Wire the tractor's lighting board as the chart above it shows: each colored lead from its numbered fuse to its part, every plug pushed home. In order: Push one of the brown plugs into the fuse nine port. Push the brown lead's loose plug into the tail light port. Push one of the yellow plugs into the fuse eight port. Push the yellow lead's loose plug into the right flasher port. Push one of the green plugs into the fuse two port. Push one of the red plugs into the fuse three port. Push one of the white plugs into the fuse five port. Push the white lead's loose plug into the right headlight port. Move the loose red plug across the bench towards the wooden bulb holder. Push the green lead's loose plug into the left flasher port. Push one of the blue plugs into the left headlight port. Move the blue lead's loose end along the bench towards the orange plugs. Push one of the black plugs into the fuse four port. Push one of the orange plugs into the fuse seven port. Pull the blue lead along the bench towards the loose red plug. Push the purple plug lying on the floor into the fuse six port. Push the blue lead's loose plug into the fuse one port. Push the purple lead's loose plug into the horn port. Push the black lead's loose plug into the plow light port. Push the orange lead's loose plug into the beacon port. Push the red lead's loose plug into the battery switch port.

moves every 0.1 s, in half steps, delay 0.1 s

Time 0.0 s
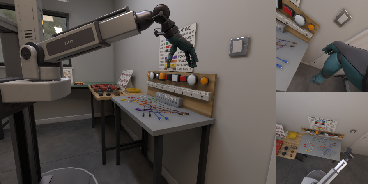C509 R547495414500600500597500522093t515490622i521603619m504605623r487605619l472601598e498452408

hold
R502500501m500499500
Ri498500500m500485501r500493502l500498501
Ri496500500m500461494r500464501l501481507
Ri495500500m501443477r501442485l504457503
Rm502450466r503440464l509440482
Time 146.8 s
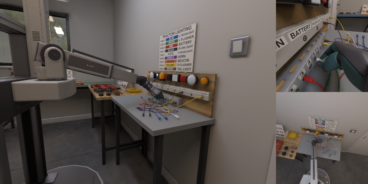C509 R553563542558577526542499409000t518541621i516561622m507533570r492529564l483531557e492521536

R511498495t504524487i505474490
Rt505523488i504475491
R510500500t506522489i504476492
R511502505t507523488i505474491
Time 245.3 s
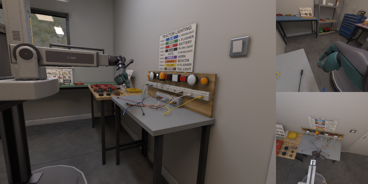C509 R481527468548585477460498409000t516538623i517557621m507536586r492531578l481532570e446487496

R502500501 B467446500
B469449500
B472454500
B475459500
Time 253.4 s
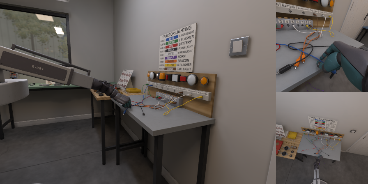C509 R482570498530586541589490456000t519539621i516562622m507537586r492531578l482532570e424524471

hold
hold
Rt496497501i499505501
hold
hold
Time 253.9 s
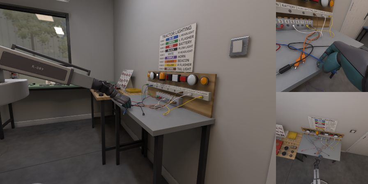C509 R482570498530586541589490456000t519539621i516562622m507537586r492531578l482532570e424524471

Ri500498500
Ri501496499
Ri501496499
Ri500497499
Rt496496501i499504501
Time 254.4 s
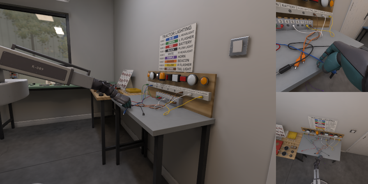C509 R482570498530586541589490456000t519539621i516560622m507537586r492531578l482532570e424524471

Ri499505501
hold
Ri500498500
Ri501496499
Ri501495499
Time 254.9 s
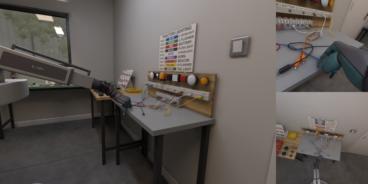C509 R482570498530586541589490456000t519538621i516564622m507537586r492531578l482532570e424524471

hold
Rt496496502i499504501
hold
Ri500503501
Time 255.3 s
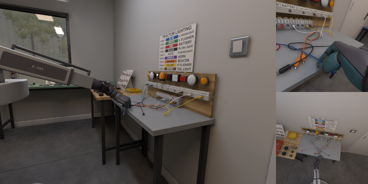C509 R482570498530586541589490456000t519538620i516560622m507537586r492531578l482532570e424524471

Ri501497499
Ri501496499
Ri500499500
Ri499504501
hold
Ri500499500
Ri501496499
R503502499i501495499
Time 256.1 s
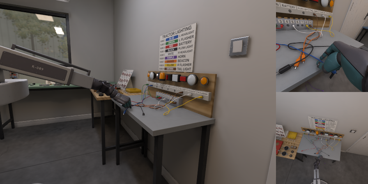C509 R482570498530586541589490456000t519538621i516563622m507537586r492531578l482532570e424524471

R503500499
R503500499t496496501i499504501
R501498498
Ri499503501
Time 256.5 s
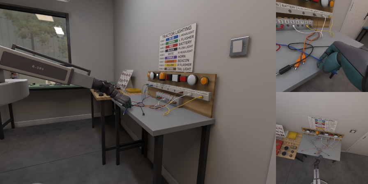C509 R483570498530586541589489456000t517537621i516563622m507537586r492531578l482532570e424524471

Ri500497500
Ri500496499
Ri501495499
hold
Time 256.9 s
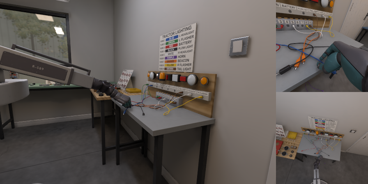C509 R483570498530586540589489456000t517536621i516560622m507537586r492531578l482532570e424524471

Ri499504501
Ri499503501
Ri500499500
hold
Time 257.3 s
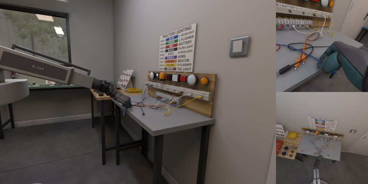C509 R483570498530586540589489456000t517536622i516561622m507537586r492531578l482532570e424524471

Rt498500500i500499500
Rt499509497i501492498m500499499r500500498l501500499
Rt501518493i503483494m500498496r500499496l501500497
Rt502524489i504477490m500498496r500499496l502499496
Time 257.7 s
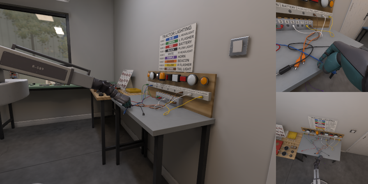C509 R482570498530586540589489456000t516540620i517555621m507536585r492531576l482532569e424524471

Rt502518493i503483493m500498496r500499496l502499496
Rt500510497i501490497m500498496r500499496l502499496
Rt500514495i501485495m500498496r500499496l501499496
Rm500498496r500499496l501499496
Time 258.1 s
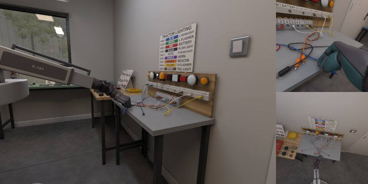C509 R483570498530586540589489456000t516541621i518556621m506535582r492530573l483530564e424524471

Rt501512496i502487496m500499496r500499496l501500496
Rt501508497i502491497m500499496r500499496
Rt500505499i501493498m500499496r500499496
Rt500504499i501495498m500499496r500500497l500501499
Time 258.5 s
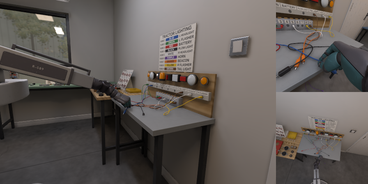C509 R483570498530586540589489456000t516541621i517556621m506534579r492528568l484530559e424524471

Rt500503500i500496499m501499496l500501501
Rt500502500i500497499m501499498r499501500l500501504
Rt500501500m500500501r499501502l500501505
Ri501498500m500500503r499501503l500500505
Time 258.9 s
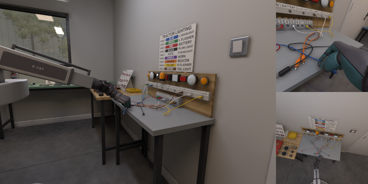C509 R483570498530586540589489456000t515541621i517557621m507533577r492529569l483531561e424524471

Ri500498500m500501504r500501503l500500505
Rt500502499i501496499m500501505r500501503l500500505
Rt500508497i501491497m500501503r500500501l500501503
Rt501513494i502485495m500499499r500499496l501500499
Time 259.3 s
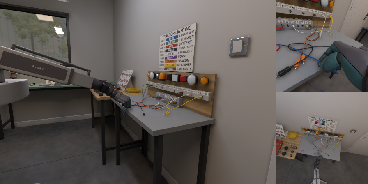C509 R483570498530586540589489456000t516541621i517557621m507534579r492530573l483531565e424524471

Rt502515493i503483494m500499496r500499496l501500496
Rm500499496r500499496
Rt502516493m500499496r500499496l501500496
Rt500516493m500499496r500499496l501500497
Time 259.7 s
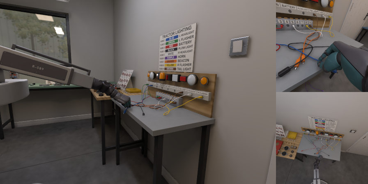C509 R483570498530586540589489456000t518541621i520556621m507533576r492529570l483531562e424524471

Rt500517493i500483493m500499496r500499496l501500497
Ri500482493m500500496r500500496
Rt500519492i500481492l500500498
Rt500519491i501480491r500500497
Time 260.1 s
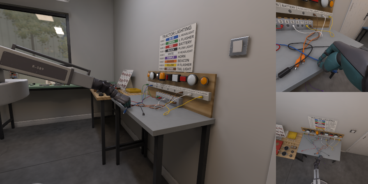C509 R483570498530586540589489456000t516542621i518556621m507533571r492528565l483531557e424524471

Ri503480492
Ri502479491
R504496498t502519491i503478491
R504492498t502515493i503482493
